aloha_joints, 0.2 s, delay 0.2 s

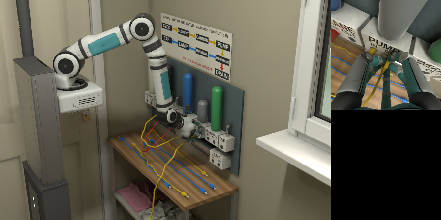R joints 34 58 114 128 46 -43, 596 -194 1003, 76 16 -63, -23 -84 -49, 17, tips 0 -15 143, 18 -6 145, 8 14 144, -9 17 145, -17 -7 145. Torso joints 935. Base. Camera -578 -1834 1956, 48 79 -38, 85 -52 -1
[0.597, 1.011, 1.987, 2.240, 0.795, -0.743, 0.11, 0.000, -0.015, 0.143, 0.018, -0.006, 0.145, 0.008, 0.014, 0.144, -0.009, 0.017, 0.145, -0.017, -0.007, 0.145, 0.935, 0.000, 0.000, 0.000]

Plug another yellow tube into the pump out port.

[0.634, 1.115, 2.004, 2.350, 1.074, -0.917, 0.10, 0.000, -0.014, 0.143, 0.019, -0.006, 0.145, 0.008, 0.014, 0.143, -0.009, 0.017, 0.145, -0.017, -0.007, 0.145, 0.935, 0.000, 0.000, 0.000]
